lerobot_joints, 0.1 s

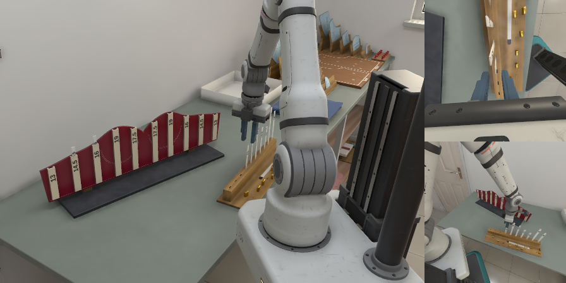R joints 96 25 120 0 35 -144, 16 -445 166, 0 -1 -100, -74 67 -1, 22. Torso joints 532. Base. Camera 461 682 768, -25 -85 -46, -97 26 4
{"j1.pos": 95.8, "j2.pos": 24.7, "j3.pos": 120.0, "j4.pos": 0.3, "j5.pos": 35.0, "j6.pos": -143.6, "grip.pos": 20, "t1.pos": 531.9, "forward.pos": 0.0, "left.pos": 0.0, "turn_left.pos": 0.0}

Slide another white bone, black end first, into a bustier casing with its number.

{"j1.pos": 95.9, "j2.pos": 27.0, "j3.pos": 120.8, "j4.pos": 0.2, "j5.pos": 31.8, "j6.pos": -143.7, "grip.pos": 20, "t1.pos": 531.9, "forward.pos": 0.1, "left.pos": 0.0, "turn_left.pos": 0.0}
